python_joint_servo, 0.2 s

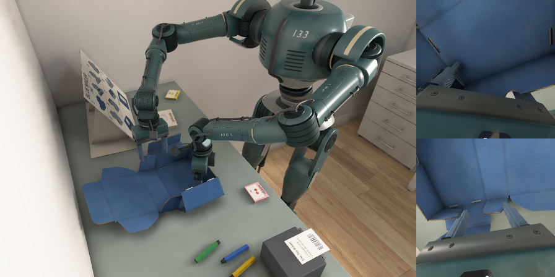R joints 84 29 -104 75 89 -69 -34, 544 -153 78, 4 4 -100, 99 -14 3, 75. L joints 78 8 -109 78 80 -68 27, 451 -2 13, 2 1 -100, -73 -68 -2, 104. Torso joints 454. Base. Camera 886 565 770, -49 -60 -63, -77 64 0
right.servo_j([1.465, 0.498, -1.809, 1.315, 1.552, -1.211, -0.597])
right.gripper.move(0.075)
left.servo_j([1.359, 0.147, -1.902, 1.367, 1.403, -1.180, 0.469])
left.gripper.move(0.104)
torso.move(0.454)
base.move(0.000, 0.000, 0.000)

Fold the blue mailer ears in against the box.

right.servo_j([1.459, 0.507, -1.799, 1.348, 1.602, -1.265, -0.591])
right.gripper.move(0.073)
left.servo_j([1.331, 0.152, -1.894, 1.329, 1.433, -1.162, 0.422])
torso.move(0.453)
